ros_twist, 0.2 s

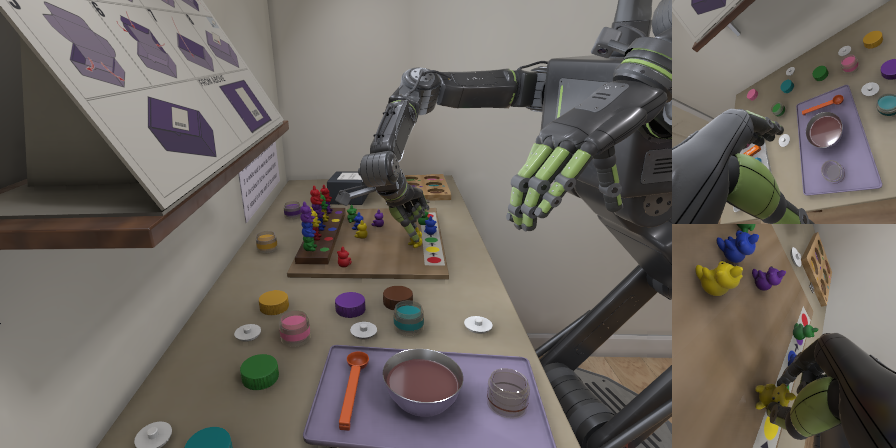R 414 -91 42, -40 13 -91, -31 -95 0, 8, tips 15 30 124, 15 62 125, 6 44 70, -10 40 62, -21 40 56. L 397 400 273, 0 0 -100, -100 0 0, 96, tips 15 12 123, 21 -106 124, 4 -106 125, -13 -107 122, -28 -104 102. Base. Camera 714 834 458, -12 -92 -37, -99 15 -6

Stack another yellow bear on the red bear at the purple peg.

right_twist: {linear: {x: 0.030, y: -0.039, z: 0.030}, angular: {x: 0.00, y: 0.01, z: 0.43}}
right_gripper: {position: 0.000}
right_thumb: {thumb_x: 0.000, thumb_y: 0.000, thumb_z: 0.000}
right_index: {index_x: 0.000, index_y: 0.000, index_z: 0.000}
right_middle: {middle_x: 0.000, middle_y: 0.001, middle_z: -0.006}
right_ring: {ring_x: 0.000, ring_y: 0.000, ring_z: -0.007}
right_little: {little_x: -0.001, little_y: 0.001, little_z: -0.006}
left_twist: {linear: {x: 0.000, y: 0.000, z: 0.000}, angular: {x: 0.00, y: 0.00, z: 0.00}}
left_gripper: {position: 0.096}
left_thumb: {thumb_x: 0.000, thumb_y: 0.000, thumb_z: 0.000}
left_index: {index_x: 0.000, index_y: 0.000, index_z: 0.000}
left_middle: {middle_x: 0.000, middle_y: 0.000, middle_z: 0.000}
left_ring: {ring_x: 0.000, ring_y: 0.000, ring_z: 0.000}
left_little: {little_x: 0.000, little_y: 0.000, little_z: 0.000}
cmd_vel: {linear: {x: 0.000, y: 0.000}, angular: {z: 0.00}}
